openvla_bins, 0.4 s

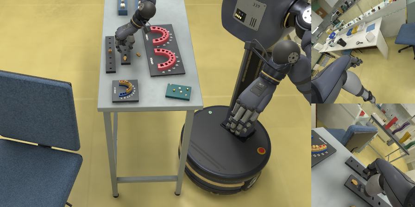R -141 -245 1689, -4 66 75, -98 12 -16, 11, tips 15 29 124, 15 66 126, 6 43 74, -10 40 66, -21 39 60. L 261 36 1103, -3 66 75, 73 -50 47, 96, tips 15 12 123, 21 -106 124, 4 -106 125, -13 -107 122, -28 -104 102. Base. Camera 1178, 3 -66 -75

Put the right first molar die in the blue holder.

128 132 134 126 144 146 28 128 128 128 128 128 128 128 128 128 128 128 128 128 128 128 128 128 128 128 128 128 255 128 128 128 128 128 128 128 128 128 128 128 128 128 128 128 128 128 128
